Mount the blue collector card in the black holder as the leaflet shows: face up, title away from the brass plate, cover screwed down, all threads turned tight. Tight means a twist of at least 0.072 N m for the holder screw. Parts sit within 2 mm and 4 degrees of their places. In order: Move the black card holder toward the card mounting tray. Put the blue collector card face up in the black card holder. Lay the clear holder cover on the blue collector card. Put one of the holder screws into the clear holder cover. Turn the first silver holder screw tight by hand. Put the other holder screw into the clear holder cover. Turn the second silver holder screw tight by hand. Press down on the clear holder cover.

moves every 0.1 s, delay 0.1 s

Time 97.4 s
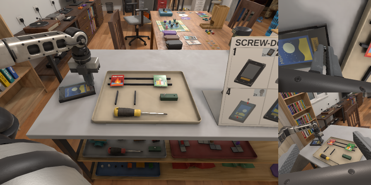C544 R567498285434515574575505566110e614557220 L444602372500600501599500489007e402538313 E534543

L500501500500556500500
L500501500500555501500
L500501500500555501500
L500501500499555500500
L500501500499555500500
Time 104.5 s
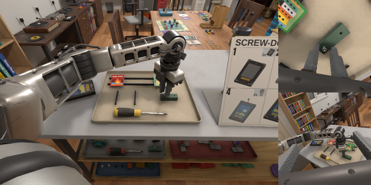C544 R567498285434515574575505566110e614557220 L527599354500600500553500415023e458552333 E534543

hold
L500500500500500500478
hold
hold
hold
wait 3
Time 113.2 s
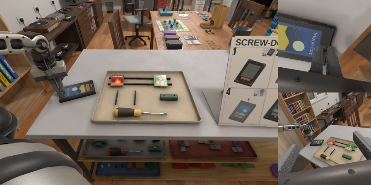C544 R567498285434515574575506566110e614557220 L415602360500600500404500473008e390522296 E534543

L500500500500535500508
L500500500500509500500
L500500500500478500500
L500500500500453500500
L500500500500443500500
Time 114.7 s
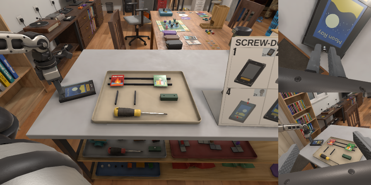C544 R567498285434515574575505566110e614557220 L415602360500600500565500424016e391521297 E534543

L500499500500441500500
L500500500500441500500
L500501500500441500500
L500500500500441500500
L500499500500441500500
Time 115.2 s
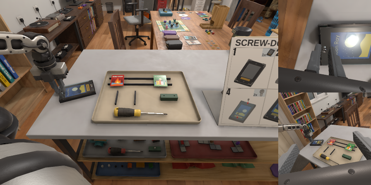C544 R567498285434515574575505566110e614557220 L415602360500600500597500524016e391521297 E534543

L500500500500441500500
L500500500500441500500
L500500500500441501500
L500499500500441501500e499503499
L500500500500441500500
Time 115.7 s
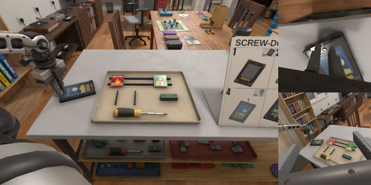C544 R567498285434515574575505566110e614557220 L415602360499600500523500597016e391520297 E534543

L500500500501441500500
L500500500500441500500
L500500500500445500484
L500500500500465500500
L500500500500487500500
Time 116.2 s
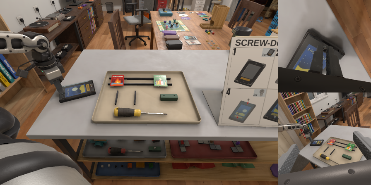C544 R567498285434515574575505566110e614557220 L415602360500600500428500569008e391520297 E534543

hold
hold
hold
L500500500500525500500
L500500500500549500500
L500500500500558500500
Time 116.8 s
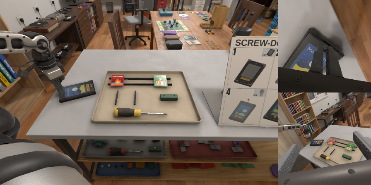C544 R567498285434515574575505566110e614557220 L415602360500600500434500576008e391520297 E534543

L500500500500559500500
L500500500500559500500
L500500500500559500500e499503499
L500500500499559500500
L500500500499559500500
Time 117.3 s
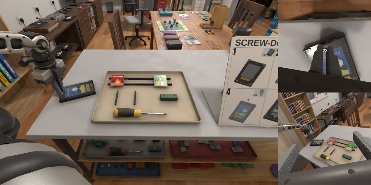C544 R567498285434515574575505566110e614557220 L415602360500600500537500593008e391520297 E534543

L500500500500559500500
L500500500500559500500
L500500500500559500500
L500500500500559500500
L500500500500559500500e499503499
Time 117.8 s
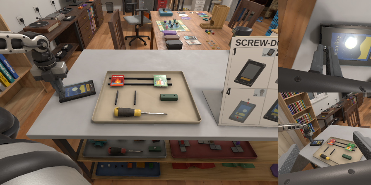C544 R567498285434515574575505566110e614557220 L415602360500600500600500510008e391520297 E534543

L500500500500560500500
L500500500500560500500
L500500500499559500500
L500500500499559500500
L500500500500559500500
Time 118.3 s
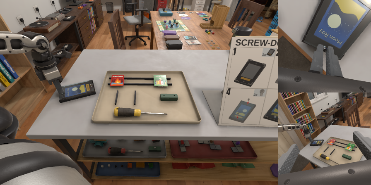C544 R567498285434515574575505566110e614557220 L414601360499600500553500415008e390521297 E534543

L501500500500559499500
L501500500499559500500
L500500500499559500500e499503499
L500500500500559500500
L500500500500559500500
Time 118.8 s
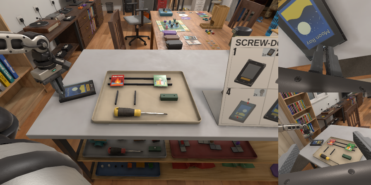C544 R567498285434515574575506566110e614557220 L415602360499600500449500414008e390521297 E534543

L500500500499559500500
L500500500499559500500
L500500500500555500510
L500500500500535500508
L500500500500513500500
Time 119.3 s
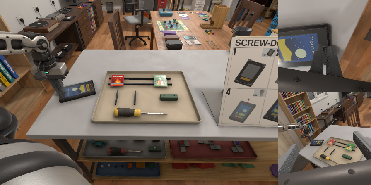C544 R567498285434515574575505566110e614557220 L415602360500600500400500505008e390521297 E534543

hold
L500500500500496500500
L500500500500475500500e499503499
L500500500500453500500
L500500500500443500500
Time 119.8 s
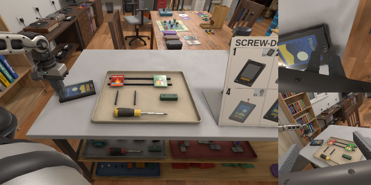C544 R567498285434515574575505566110e614557220 L415602360500600500400500501016e390522296 E534543

L500500500500441500500
L500500500500441500500
L500500500500441500500
L500500500500441500500
L500500500500441500500e499501498
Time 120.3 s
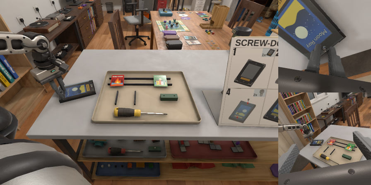C544 R567498285434515574575505566110e614557220 L415602360500600500443500418016e391522297 E534543

L500500500501441500500
L500500500501441500500
L500500500500441500500
L500500500500441500500
L500500500500441500500
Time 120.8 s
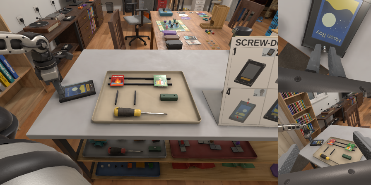C544 R567498285434515574575505566110e614557220 L415602360500600500547500412016e390521297 E534543

L500500500500441500500
L500500500500441500500e499503499
L500500500500441500500
L500500500500441500500
L500500500500441500500
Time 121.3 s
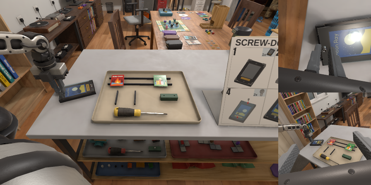C544 R567498285434515574575505566110e614557220 L415602360500600500600500502016e390521297 E534543

L500500500500441500500
L500500500500441500500
L500500500500441500500
L500500500500441500500
L500500500500441500500
